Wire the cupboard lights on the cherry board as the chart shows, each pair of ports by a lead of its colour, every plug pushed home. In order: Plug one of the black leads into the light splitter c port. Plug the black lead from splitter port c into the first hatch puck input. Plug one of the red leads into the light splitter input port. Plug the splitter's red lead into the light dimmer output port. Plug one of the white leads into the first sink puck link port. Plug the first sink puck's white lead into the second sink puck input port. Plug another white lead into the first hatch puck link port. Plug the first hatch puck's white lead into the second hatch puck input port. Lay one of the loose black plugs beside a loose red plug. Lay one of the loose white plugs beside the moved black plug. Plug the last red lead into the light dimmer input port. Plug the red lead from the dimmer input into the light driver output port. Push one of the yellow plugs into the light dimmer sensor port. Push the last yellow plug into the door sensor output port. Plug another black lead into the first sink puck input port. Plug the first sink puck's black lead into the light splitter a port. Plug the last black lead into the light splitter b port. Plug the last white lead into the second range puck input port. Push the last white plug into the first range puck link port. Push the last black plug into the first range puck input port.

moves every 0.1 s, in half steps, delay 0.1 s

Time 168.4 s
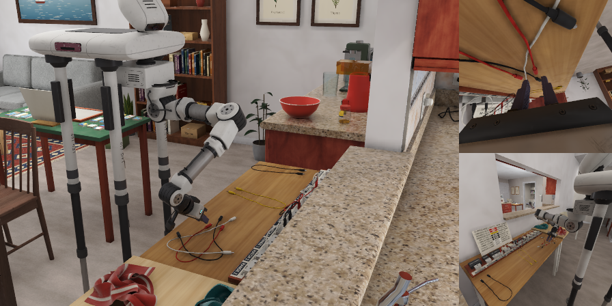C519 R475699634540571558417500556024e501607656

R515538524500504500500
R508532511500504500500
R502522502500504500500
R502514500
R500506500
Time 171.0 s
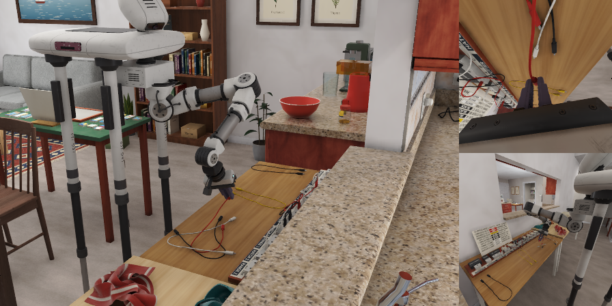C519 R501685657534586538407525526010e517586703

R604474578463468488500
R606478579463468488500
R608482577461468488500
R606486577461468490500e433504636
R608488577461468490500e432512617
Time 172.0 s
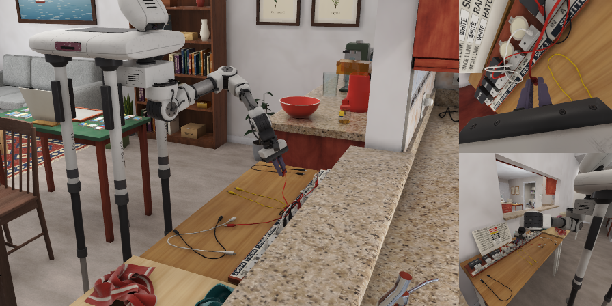C519 R555677695539592495419532451011e493592773

R610516573461468490500e473570534
R611526571461468488500e483576522
R607534567461468488500
R592544550461468488500
R570546533463470490500
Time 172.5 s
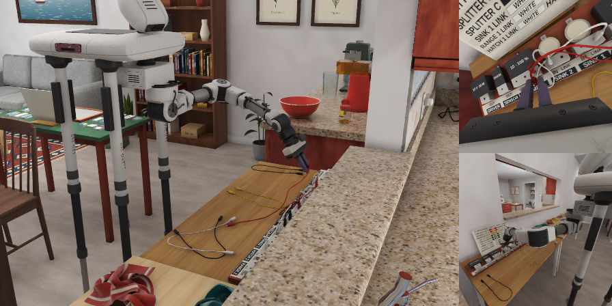C519 R583682713550584478439516422011e487610781

R542542514471476492500
R524532504481484495500
R511520496490492497500
R503512496496496499500
R501506496498498500500
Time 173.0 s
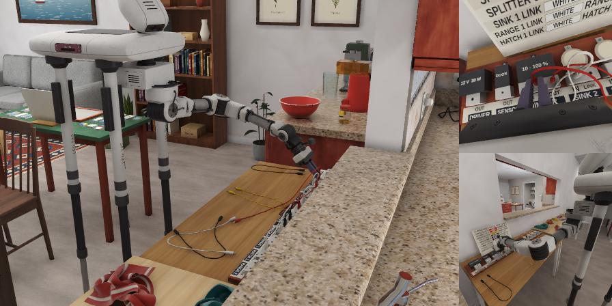C519 R594691718560575470455501411011e485625781

Re500496498
hold
hold
hold
R500500500
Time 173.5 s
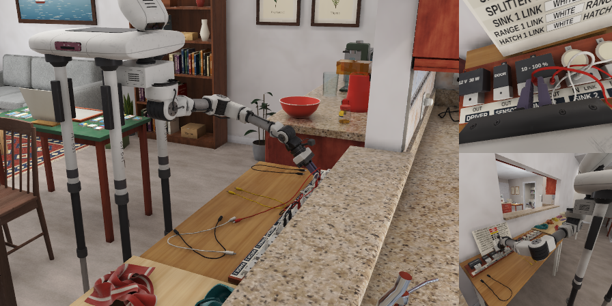C519 R594691717560574470456500410011e485625781

hold
hold
R498504502499500496500
R498510502497500491500
R498512500497500493500
R498512500
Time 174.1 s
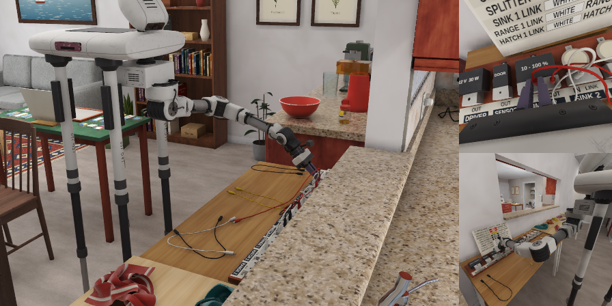C519 R594693718562572469456500410011e484627782

R500512500
R500512502
R500514500
R500518502
R500522502
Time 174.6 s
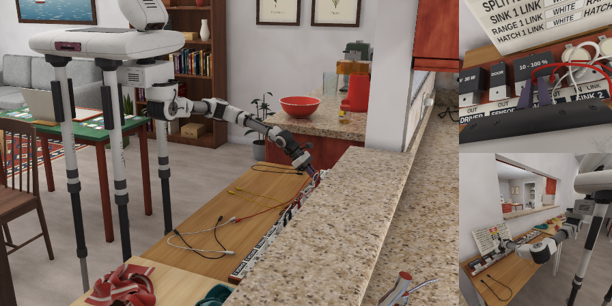C519 R594695717563571469455500411011e483629782

R500524502
R500524500
R500526500
hold
hold
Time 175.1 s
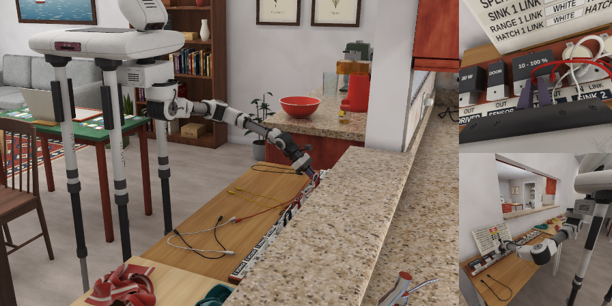C519 R594697717564570468455500411011e483631781

R500508502
R498498500
R498496500
hold
hold
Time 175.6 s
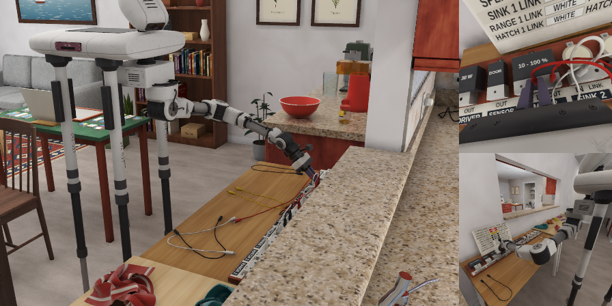C519 R594697717563571469456500410011e483631781

R500498500
hold
hold
hold
R498498500500500500513
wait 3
R500500502
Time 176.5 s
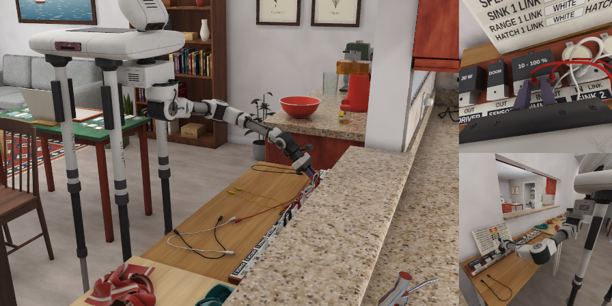C519 R594697717563572469456500410020e483631781

hold
hold
hold
R494488501
R486474502
R470456500499496508500
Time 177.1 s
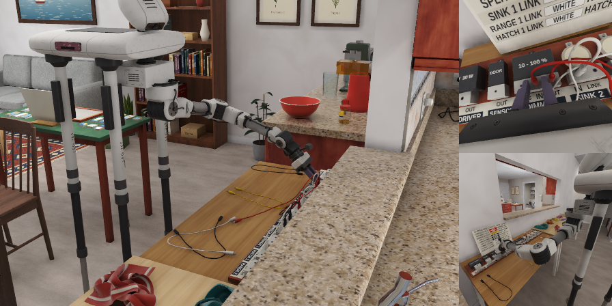C519 R593695718563572469456500410024e483630782

R453448489497490518500
R429442471495482534500e498444512
R408446452493476547500e512430504
R396452436494472554500
R392466425494470556500
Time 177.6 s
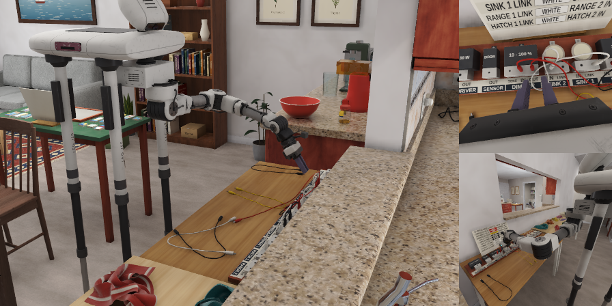C519 R580683713550582473467490406024e481619785

R391476419494470556500e536464475
R392484413492470555500e541472470
R392492411492470555500e544486464
R393500407492470555500e547502458
R395506405494470556500e547514455
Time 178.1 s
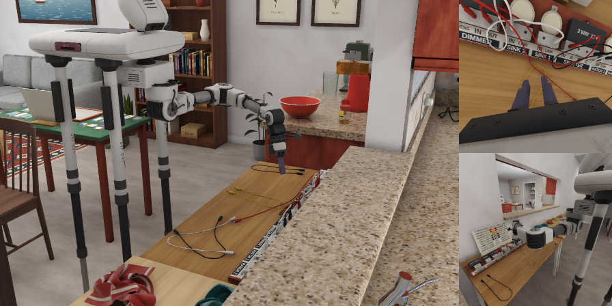C519 R552677694514596477501477403024e490611779

R397514404493470558500e545526454
R399522404491470557500e539538457
R403532407492470555500e535550455
R408542409492472553500e526562459
R416554415492472553500e521576457
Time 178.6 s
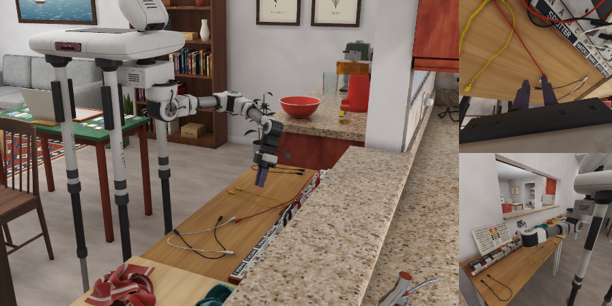C519 R526681671475592470537481409024e500617768

R433564431492472551500e507584467
R456562453493472547500e496580475
R478550474495480536500
R490536488496486524500
R496522497498494512500
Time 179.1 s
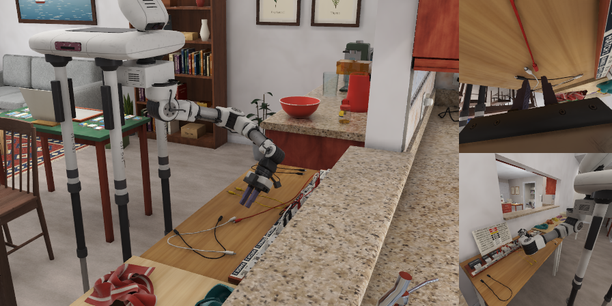C519 R511695656448574457561497421024e501636760

hold
R500502500
hold
hold
R491508491500500500493
R481516479
